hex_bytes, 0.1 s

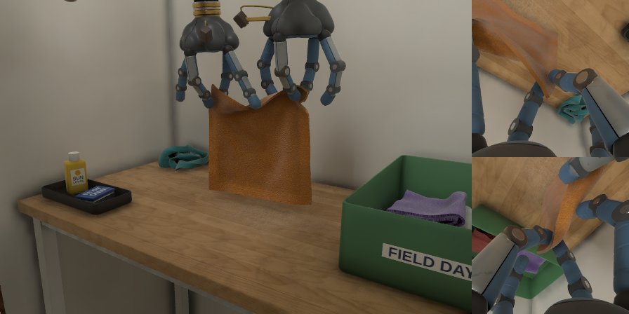R 123 71 798, 3 100 6, 68 -7 73, 0, tips 0 -6 176, 59 0 179, 0 14 180, -65 0 179. L -53 95 907, 4 100 6, -69 7 -72, 2, tips 0 10 179, 129 0 171, 4 -12 180, -116 0 177. Base. Camera 339, 0 25 97, 100 0 0

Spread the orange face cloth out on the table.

7F77F283F800800800FFF800800800800800800800800800800800800800804833800800800FFF800800800800800800800800800800800800800800800
